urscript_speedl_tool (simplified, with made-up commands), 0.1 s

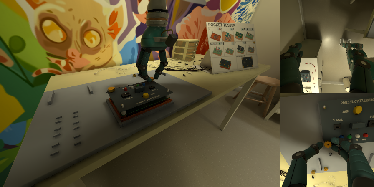R 41 130 337, -3 100 -1, -87 -3 -49, 21, tips 0 -20 146, 12 18 146, -12 18 146. L -557 -180 -146, 0 100 0, 86 0 52, 126, tips 0 75 145, 12 -74 147, -12 -74 147. Base. Head -31 31. Camera 206, 0 51 86, 100 0 0

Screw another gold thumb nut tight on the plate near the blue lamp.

right: speedl(in_tool([0.000, 0.000, 0.000, -0.01, 0.05, -1.75]), a=5)
right: rq_move(211)
right: set_thumb([0.000, 0.000, 0.000])
right: set_index([0.000, 0.000, 0.000])
right: set_middle([0.000, 0.000, 0.000])
left: speedl(in_tool([0.000, 0.000, 0.000, 0.00, 0.00, 0.00]), a=5)
left: rq_move(0)
left: set_thumb([0.000, 0.000, 0.000])
left: set_index([0.000, 0.000, 0.000])
left: set_middle([0.000, 0.000, 0.000])
set_base([0.000, 0.000, 0.00])
set_head([0.00, 0.00])
